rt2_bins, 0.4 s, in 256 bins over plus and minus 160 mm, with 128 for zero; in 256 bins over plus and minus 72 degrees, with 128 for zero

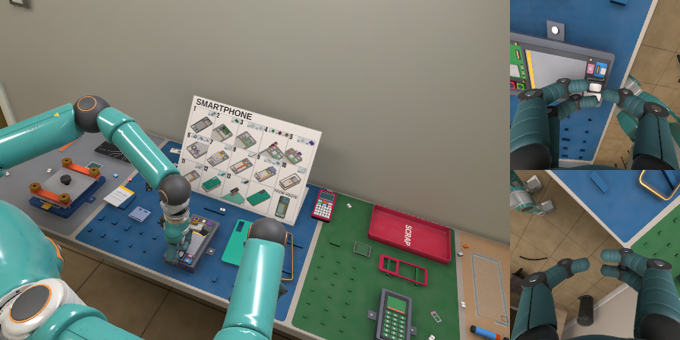R 433 -397 110, 1 0 -100, 93 -37 1, 14, tips 0 -16 130, 12 15 131, -12 15 130. L 420 -133 39, -1 -1 -100, -85 -52 1, 9, tips 0 17 130, 12 -16 131, -12 -3 129. Base. Camera 58 -652 881, 59 48 -65, 69 -72 9

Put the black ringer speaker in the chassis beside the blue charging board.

0 128 128 128 128 128 128 227 128 128 128 128 128 128 128 128 128 128 129 127 129 129 127 255 128 128 128 128 128 128 128 128 128 128 128 128
